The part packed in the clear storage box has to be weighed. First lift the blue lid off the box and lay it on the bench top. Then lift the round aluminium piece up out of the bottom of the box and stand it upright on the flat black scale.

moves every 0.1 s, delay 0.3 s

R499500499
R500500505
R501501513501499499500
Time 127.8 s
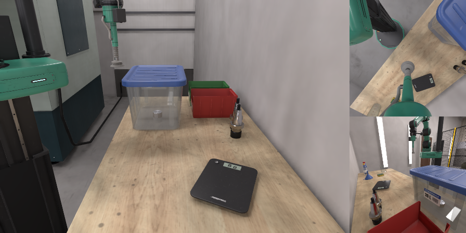C523 R451534433499600500569501573040e385427411

R503502527501499498500
R504504541501499497500
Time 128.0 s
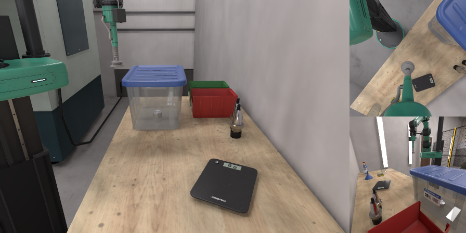C523 R451535434499600500569501573040e385428412

R505505550502498497500
R506505554503498497500
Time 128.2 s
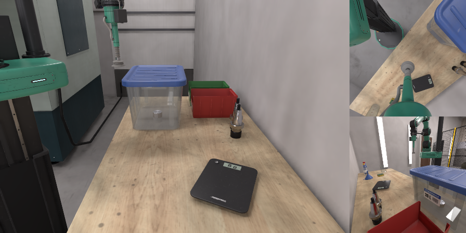C523 R452535439500600501568499573040e386428413

R506505554503498496500
R506505554504498496500
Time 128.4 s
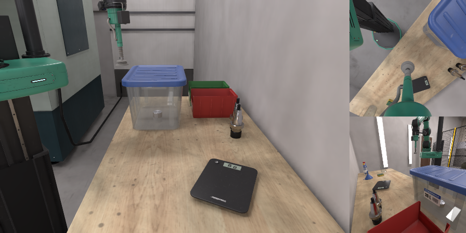C523 R453536450502600501567498574040e389429417

R506504554504497497500
R506504554504497497500
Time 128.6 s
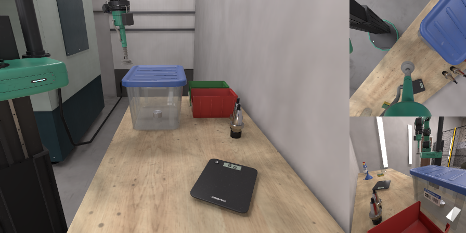C523 R454538462505600502566495575040e392431422

R506505554504498497500
R506506553505498497500
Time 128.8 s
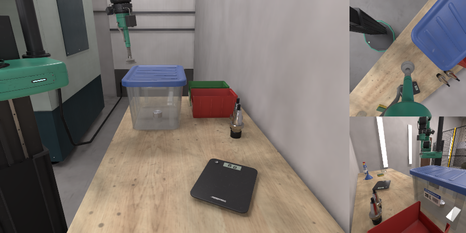C523 R456539474507600505564492576040e394434427

R507506553505498498500
R507506553504498498500
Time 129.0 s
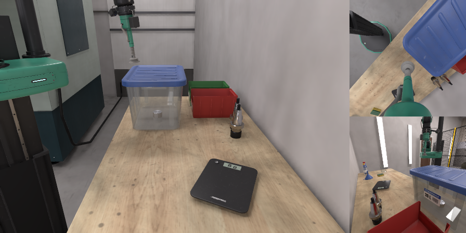C523 R457540486509599507563489577040e397437433

R506508553504497497500
R506510552505497497500
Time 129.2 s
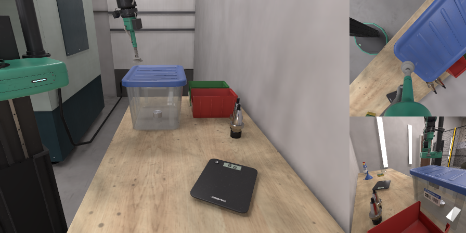C523 R459541498510599510562486578040e400441439

R505511546505498498500
R504512538504499498500
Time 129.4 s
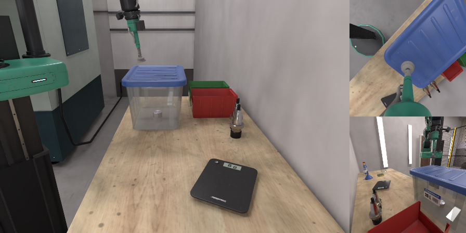C523 R460543510511599512560484578040e402447446

R503509526503499498500
R502505513
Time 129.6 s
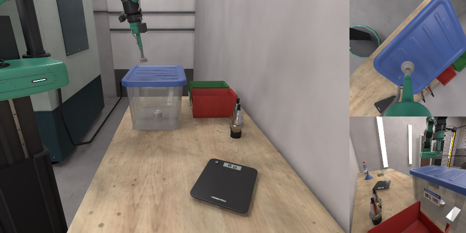C523 R461546521512598515558481579040e404453452

R501501505
hold
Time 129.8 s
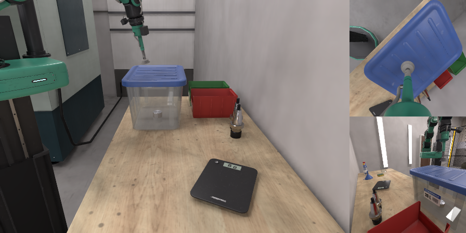C523 R462548527513598516558479579040e405458455

hold
hold
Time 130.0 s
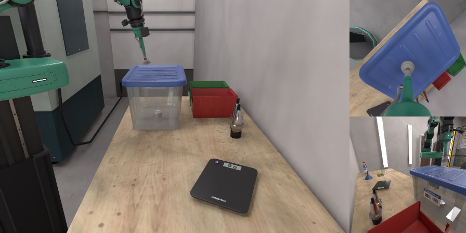C523 R462549529514598517557478579040e405459456

hold
hold
R500499496
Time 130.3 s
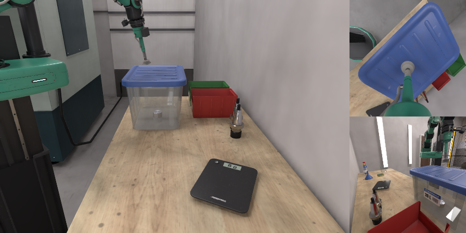C523 R462549529514597517557478579040e405459456

hold
hold
hold
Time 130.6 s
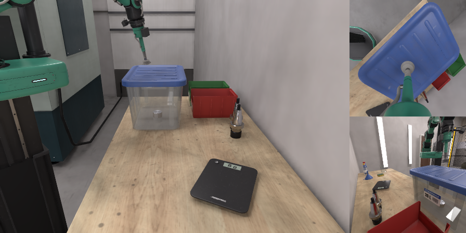C523 R462549529514597517557478579040e405459456

R500506497
R500514497
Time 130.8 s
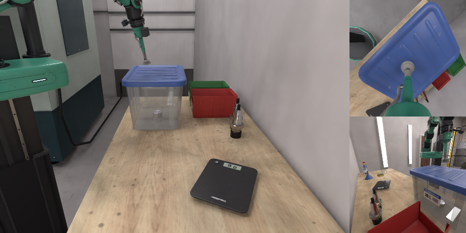C523 R462549529514597517557478579040e405458456

R501522496499500501500
R501524496
R501521497
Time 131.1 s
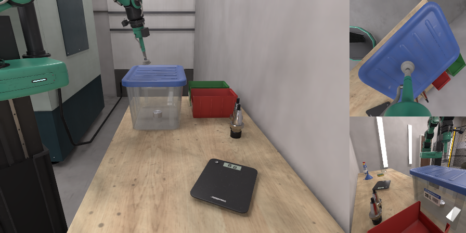C523 R462550528514597517557478579040e406459456

R501516499
R501512500
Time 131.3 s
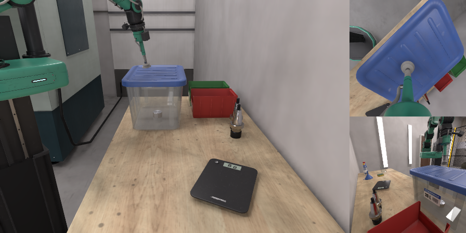C523 R463556528513598516558479579040e407462458

R501511500500500500460
R500508499
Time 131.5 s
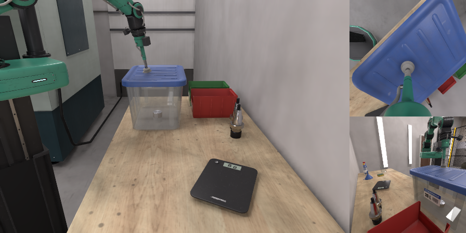C523 R463560528513598516558479579040e407464458

R500505498
R499503497
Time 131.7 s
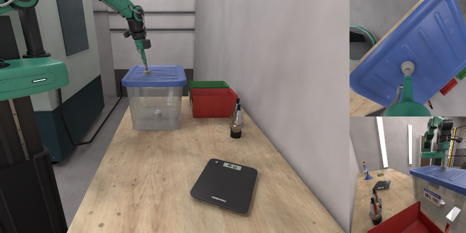C523 R463562528513598516558479579040e408465459

hold
hold
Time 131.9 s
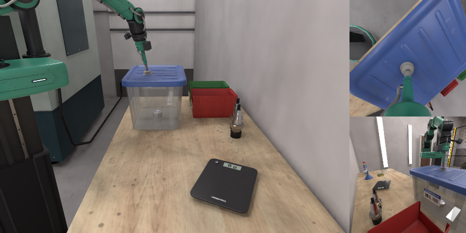C523 R464564529513598516558479579000e408466459

hold
hold
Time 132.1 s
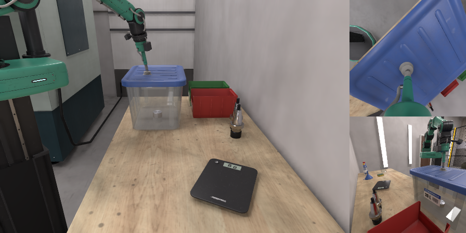C523 R463564528513598516558480579000e409467460

hold
R502494500
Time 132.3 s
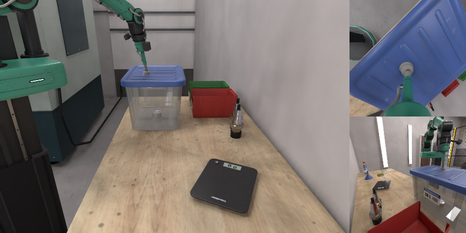C523 R463564528513598516558480579000e409468460

R502485500
R501476499
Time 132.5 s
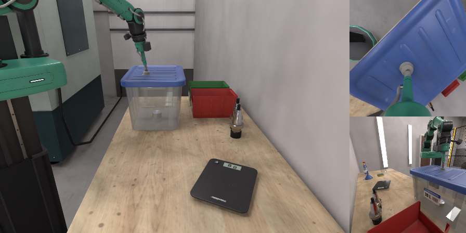C523 R463564528513598516558480579000e409467460

R500472499
R499473497
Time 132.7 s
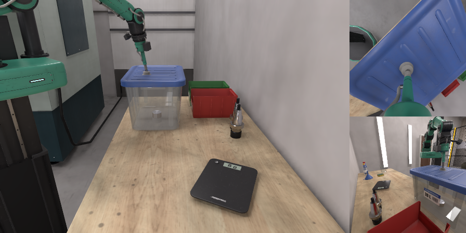C523 R463563528512598515558481579000e409467460

R499478497502500498500
R501488499
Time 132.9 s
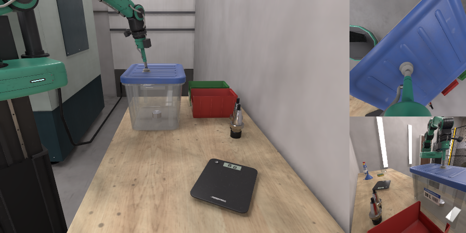C523 R463557528512598515558481579000e408464458

hold
R502500501
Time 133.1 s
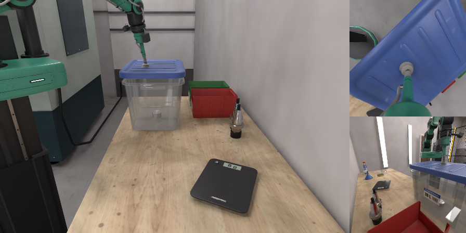C523 R462552527513598516558480579000e406460457

hold
R502499500502500499500
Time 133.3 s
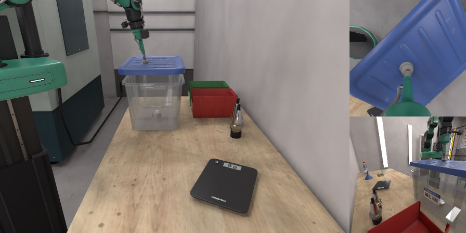C523 R462550527513598516558479579000e406460457

hold
R501499494
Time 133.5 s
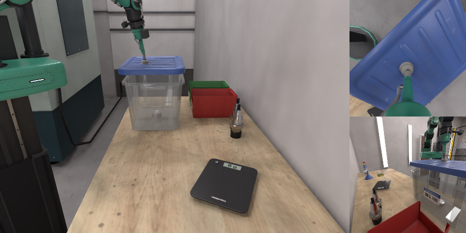C523 R462550527513598516558479579000e406460457

R498499486
R496497473
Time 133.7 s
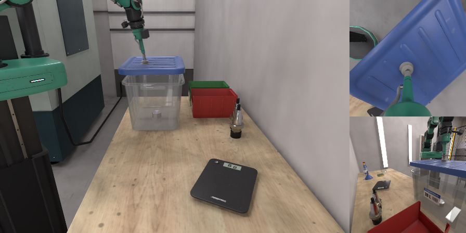C523 R462550527513598517557479579000e406460456

R493495461
R491495452
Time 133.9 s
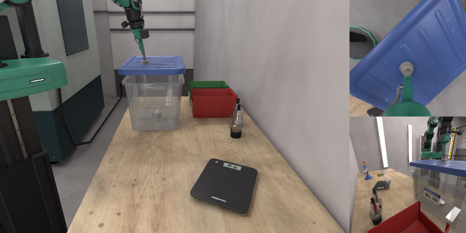C523 R462550525513598517557479579000e405457455

R490495448500500500500
R491495446
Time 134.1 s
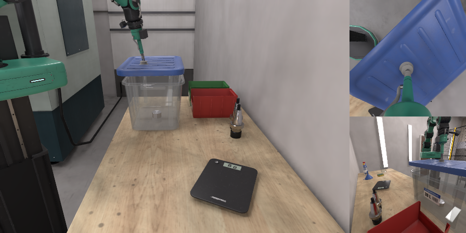C523 R460550519514598517557478579000e403451449

R492495446
R492496447
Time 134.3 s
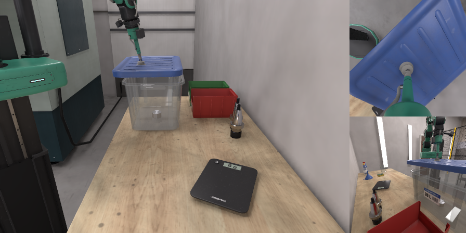C523 R458549508514597518557478579000e400444442

R492496446
R493495446
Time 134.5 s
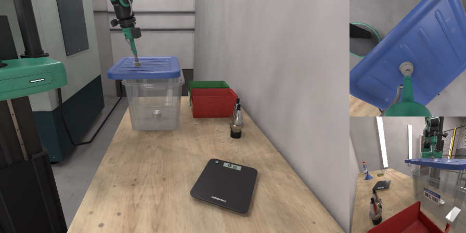C523 R456548496514598518557478579000e397439435

R494495446
R495496446
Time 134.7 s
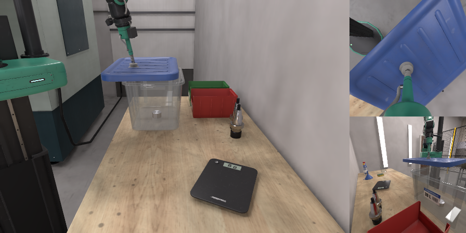C523 R453547485513598517557478579000e394435429

R496497445
R499497445
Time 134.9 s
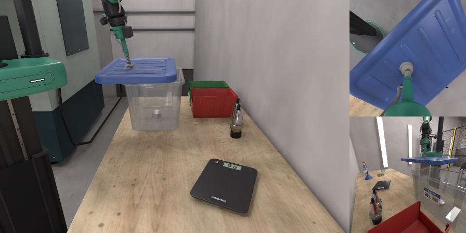C523 R452546473513598518557478579000e390432422

R502497445
R506499445
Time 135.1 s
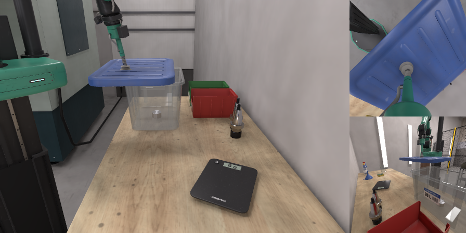C523 R450545461513598518557478579000e387430417

R511503446499500499500
R514513451
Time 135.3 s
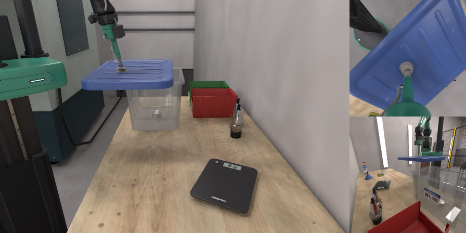C523 R450545450513597518557478579000e384428412

R514527459
R512540471
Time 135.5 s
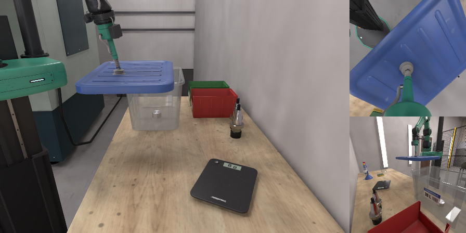C523 R451545438513597518557478579000e384428409

R508549485
R504553496
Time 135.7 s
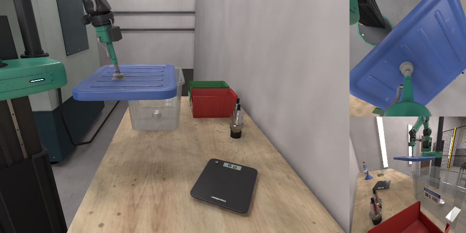C523 R454548428513598517557478579000e388430408

R502555503
R501555505501500499500
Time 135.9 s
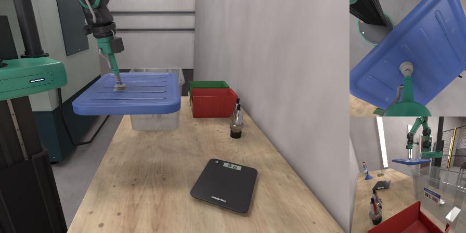C523 R456558423513598517557479579000e397433407

R501554504
R501553504e534538506
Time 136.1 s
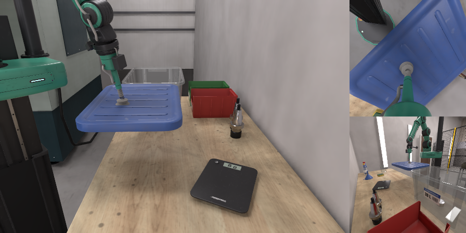C523 R456569423513598516557479579000e405439408

R501553504
R501552504
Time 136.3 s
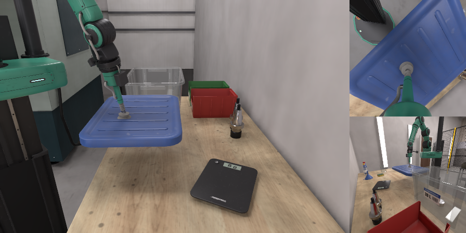C523 R456581424513598516558479579000e413446409

R501551504
R501543504
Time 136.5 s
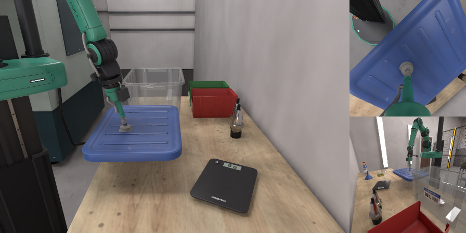C523 R456593424513598516558479579000e420455410

R502532503
R502522502
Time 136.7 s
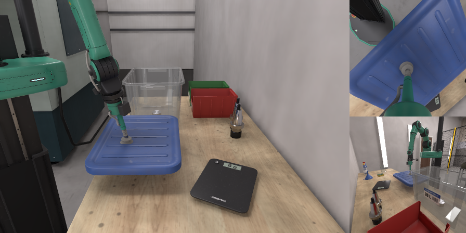C523 R456605425513598516558479579000e423465411

R502516501
R502509500
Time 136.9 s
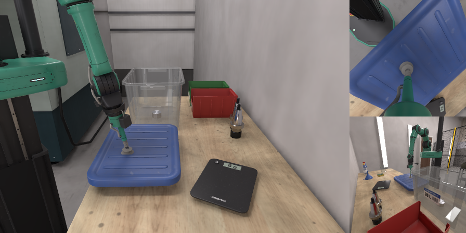C523 R456614426513598516558479579000e423473412

R501503500
hold
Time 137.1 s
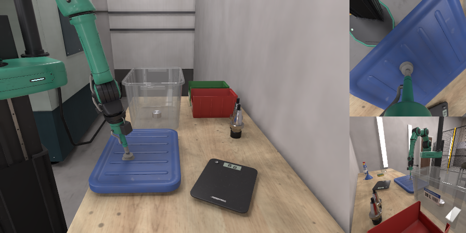C523 R456618426513598516557479579000e423477412

hold
R501503499500500500530
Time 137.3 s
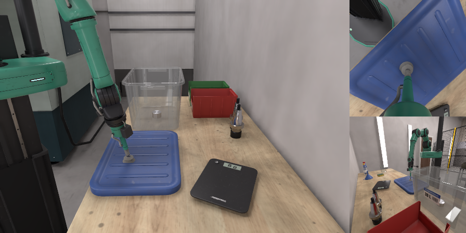C523 R456619426513598517557479579000e423477412

hold
R501502499500500500500
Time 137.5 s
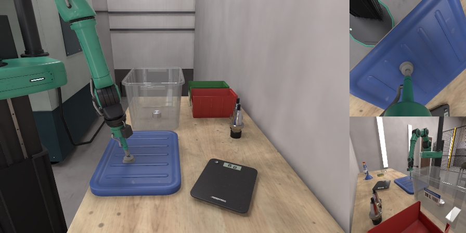C523 R456619426513598517557479579000e423477412

hold
R499494500
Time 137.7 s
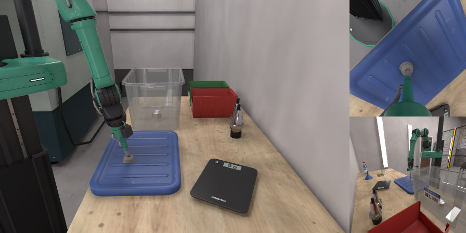C523 R456619426513598516557479579040e424477412

R498485500
R497473501
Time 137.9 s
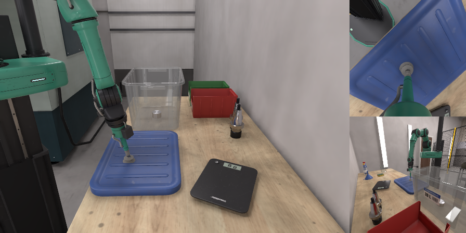C523 R457620426513598516558479579040e424477412

R497460503
R495452506
